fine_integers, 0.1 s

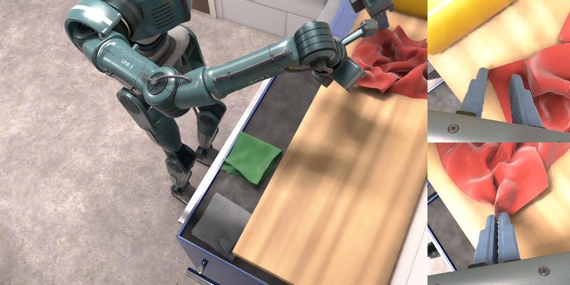R 635 -90 705, 23 49 -84, 90 -43 0, 2. L 640 99 703, 32 28 -91, 67 -74 0, 27. Base. Camera 736 -675 1417, -34 39 -86, 86 49 -12
63478,-8960,70484,-23292,-14753,-6849,226,64024,9870,70263,-27284,-10515,-6106,2657,0,0,0

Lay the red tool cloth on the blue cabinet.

63356,-9402,70575,-23128,-14957,-6793,0,64332,9873,69801,-27035,-11095,-5832,2657,0,5,0
